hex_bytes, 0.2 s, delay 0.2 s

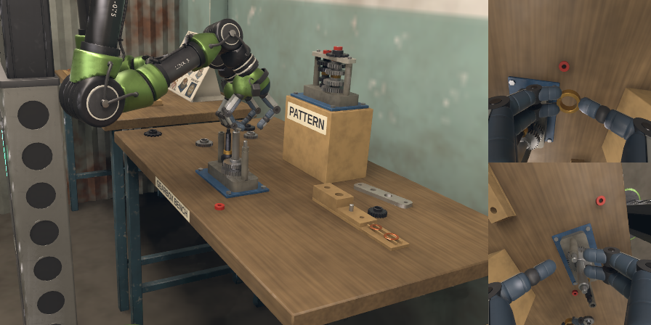R 27 355 1294, 2 100 1, -98 2 -22, 32, tips 0 -25 130, 12 24 130, -12 24 130. L -4 418 1538, 0 100 1, 87 -1 49, 20, tips 0 19 128, 12 -18 130, -12 -19 131. Base. Camera 529, 1 32 95, 100 -3 0

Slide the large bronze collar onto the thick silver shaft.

8F87A27F47FA8158E0BCD8008008008008008008008008006176F173180B814843F4D800800800800800800800800800800800800
